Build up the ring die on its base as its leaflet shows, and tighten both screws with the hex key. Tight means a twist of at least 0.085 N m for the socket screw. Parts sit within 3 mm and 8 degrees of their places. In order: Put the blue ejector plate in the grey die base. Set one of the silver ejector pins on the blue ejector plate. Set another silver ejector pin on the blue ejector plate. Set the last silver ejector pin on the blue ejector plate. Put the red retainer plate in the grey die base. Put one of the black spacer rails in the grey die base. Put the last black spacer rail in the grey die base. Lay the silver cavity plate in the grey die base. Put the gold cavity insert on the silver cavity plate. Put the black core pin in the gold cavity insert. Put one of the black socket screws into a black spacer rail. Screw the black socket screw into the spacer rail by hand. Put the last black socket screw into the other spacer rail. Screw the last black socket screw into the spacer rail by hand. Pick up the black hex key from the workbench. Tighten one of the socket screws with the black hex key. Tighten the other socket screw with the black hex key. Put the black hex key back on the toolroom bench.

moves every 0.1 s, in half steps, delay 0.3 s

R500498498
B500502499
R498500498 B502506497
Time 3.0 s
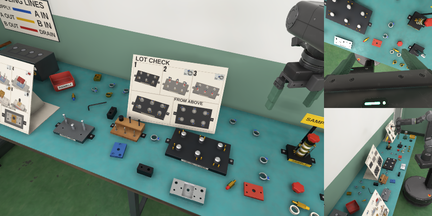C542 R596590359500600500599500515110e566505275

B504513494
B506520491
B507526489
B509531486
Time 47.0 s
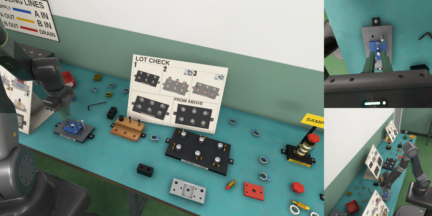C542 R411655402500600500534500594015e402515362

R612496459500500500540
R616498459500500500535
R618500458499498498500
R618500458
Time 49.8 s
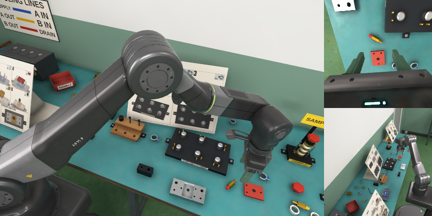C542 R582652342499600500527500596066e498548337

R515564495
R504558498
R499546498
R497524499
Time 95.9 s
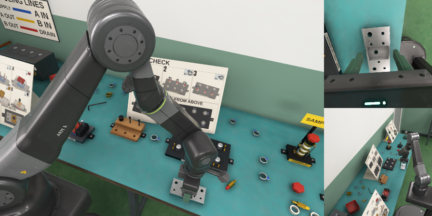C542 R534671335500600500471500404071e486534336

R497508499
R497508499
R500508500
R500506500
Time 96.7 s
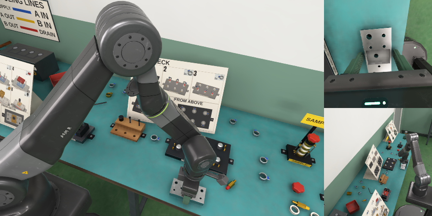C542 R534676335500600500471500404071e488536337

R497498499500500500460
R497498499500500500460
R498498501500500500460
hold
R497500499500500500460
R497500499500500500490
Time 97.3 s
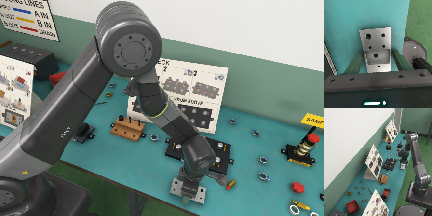C542 R534676335500600500471500404071e488536337

R497500499500500500490
R497500499500500500490
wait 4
R497474499
R496450500
R493430504
R484424508
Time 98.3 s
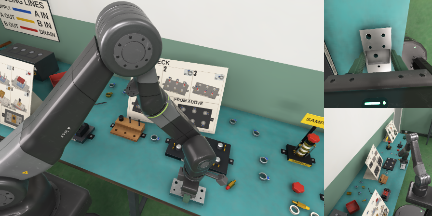C542 R534676335500600500471500404058e488536337

R474428515
R459438521
R434450533500502500500
R410462548
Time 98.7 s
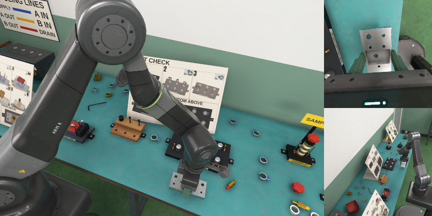C542 R532664336500600500471500404058e480528335

R395474558
R389484560500502500500
R387490559
R387490559
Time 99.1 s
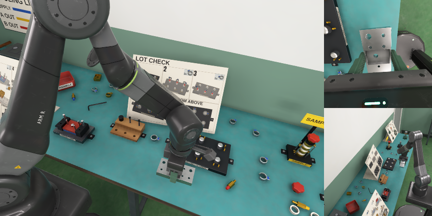C542 R519654343500600500470500405058e466519337

R387488559
R385488560502502499500
R385490560
R387490559501502502500
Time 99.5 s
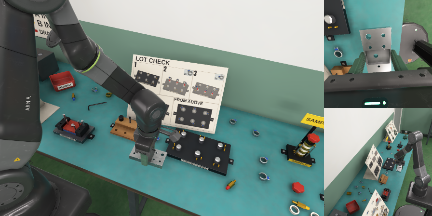C542 R495652357500600499469499405058e450513342

R388490561
R388490561
R388488561
R388488561501502502500
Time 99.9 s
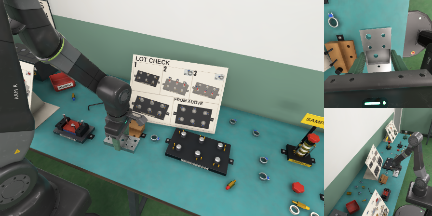C542 R470650370500600500468500405058e434510345

R388490561
R388490561
R389492560501502502500
R395494558
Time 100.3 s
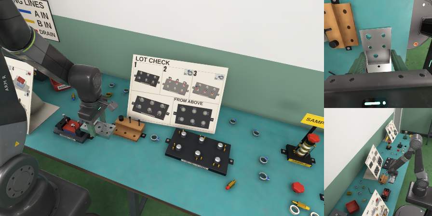C542 R446649384500600500467500406058e421509347

R413502546
R438508533
R467518519
R488524508
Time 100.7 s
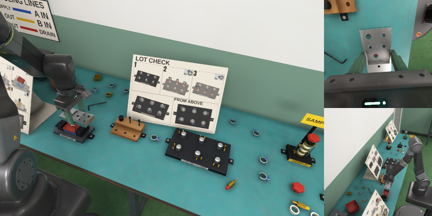C542 R425648395500600499466500406058e410510351

R499520503
R502510499
hold
R501496497
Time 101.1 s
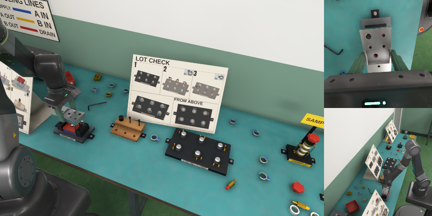C542 R413653401500600500466500406058e405513357

hold
hold
hold
hold
R503494496
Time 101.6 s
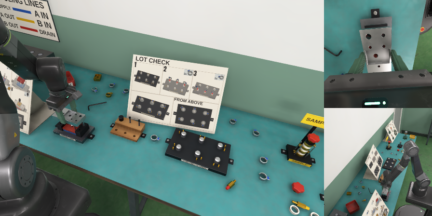C542 R413655402499600500466500406058e405514360

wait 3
R501496497
R501498497
R501500497
R501502497
R501504497
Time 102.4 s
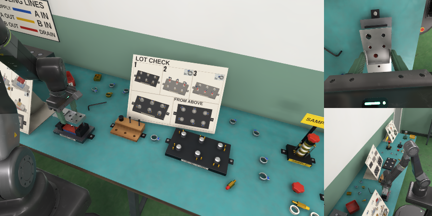C542 R414655401499600500466500406058e405514360

R502506499
R501504497
R499504498
R499506498
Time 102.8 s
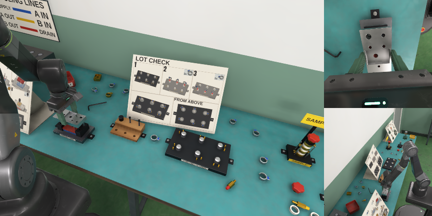C542 R414657401499600500466500406058e405515361

R501506497
R501504497
R501504497
R501506497
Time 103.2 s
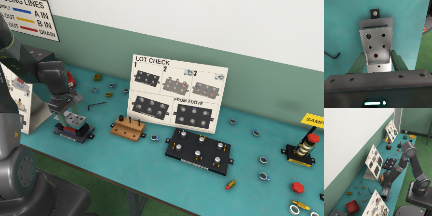C542 R414659401500600500466500406058e404516364

R501506497
R499504498
R499504498
R501504497
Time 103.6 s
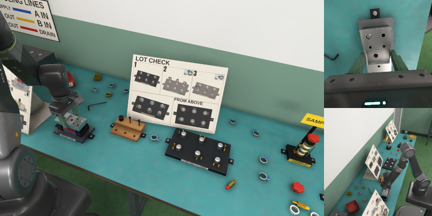C542 R414662401499600500466500406058e404518366

R501502497
R501498497
hold
hold
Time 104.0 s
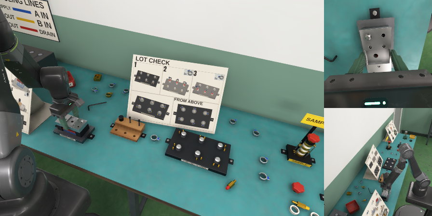C542 R414664401499600500466500406058e403519369

R499502498500500500516
hold
hold
hold
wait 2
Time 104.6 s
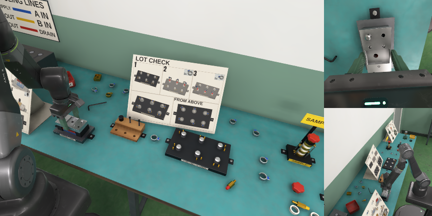C542 R414664401500600500466500406070e403519369

R502474499
R502450499
R501438497
R501436497
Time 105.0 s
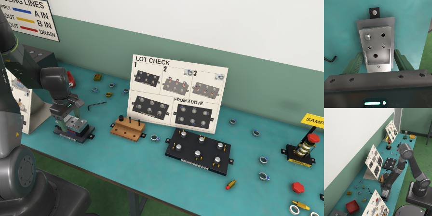C542 R413664401500600500466500406074e403520369

R502434499
R501434502
R500434509500496500500
R499436516500490500476
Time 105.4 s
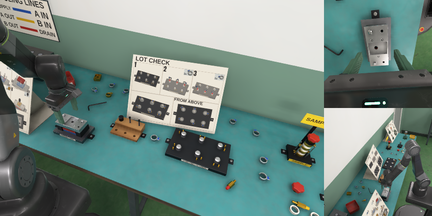C542 R414651401499600500466500406074e405513357

R502442530499482498500
R501450547498474496500
R501462573498460496500
R502476597500446496500
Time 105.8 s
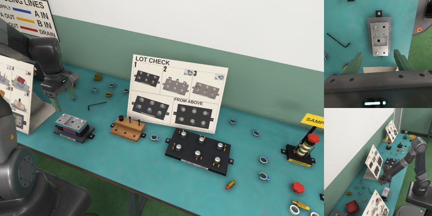C542 R414636404500600500471500404074e408508345

R503488613499438494500
R503496617501436493500
R504500619504434494500
R504500619504434496500
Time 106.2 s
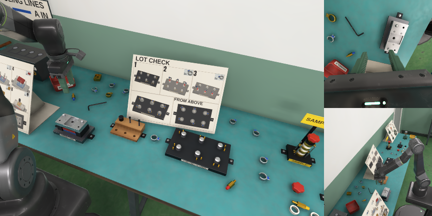C542 R414629422503600500504500400050e407510350

R502498620504434496500
R502498620504434496500
R501498618506434495500
R501498618507434496500
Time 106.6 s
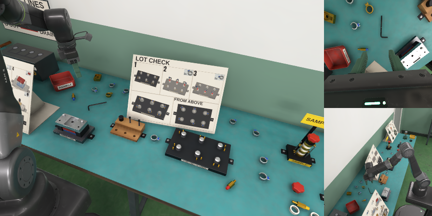C542 R415629449506600503552500414050e406518367

R501498618507434496500
R501502618508436498500
R501514609506440499500
R501528596506446499500
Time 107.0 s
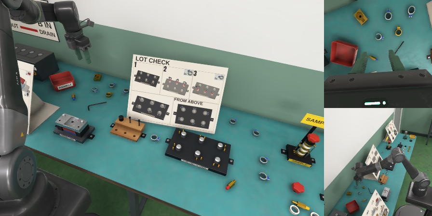C542 R415629475506599510587500450050e405530384

R500544572506460499500
R499556547504474500500
R499566525503484501500
R501570511503492501500
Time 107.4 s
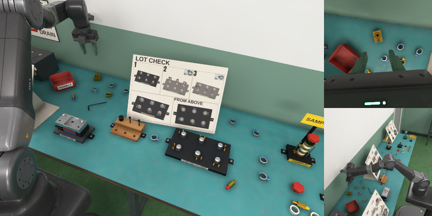C542 R415634498502599515600500491050e406547399

R502570504
R502572499
R501574497
R501572497
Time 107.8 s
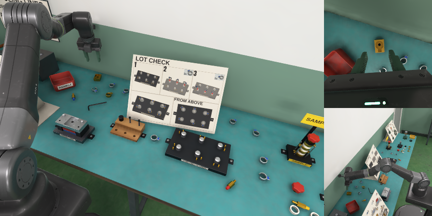C542 R415649504500599517600500501050e406558406

R501558497
R501542497
R501522497
hold
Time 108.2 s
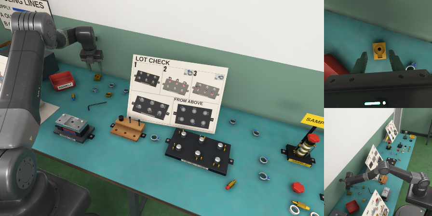C542 R415665504500599517600500501050e406566410

hold
hold
hold
hold
hold
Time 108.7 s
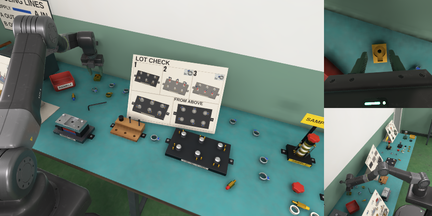C542 R415669504500599517600500501050e405569412

R501496497
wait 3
R502500499
R504504496
R506506495
R506506495
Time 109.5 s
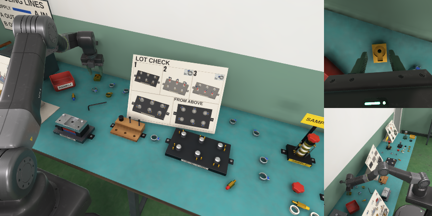C542 R415669504500599517600500501050e405569412

R504508496
R503508496
R501508497
R501510497
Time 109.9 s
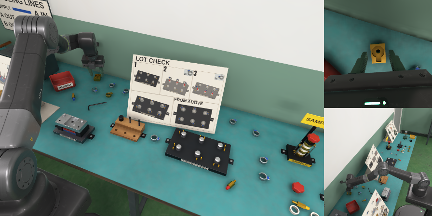C542 R416671503500598517600500501050e406569412

R501508497
hold
hold
hold
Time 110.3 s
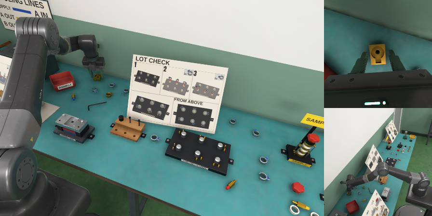C542 R416673503500599517600500501050e406571412

R501498497500500500460
R501498497500500500460
R499498498500500500460
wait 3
R503498496500500500460
R501498497500500500490
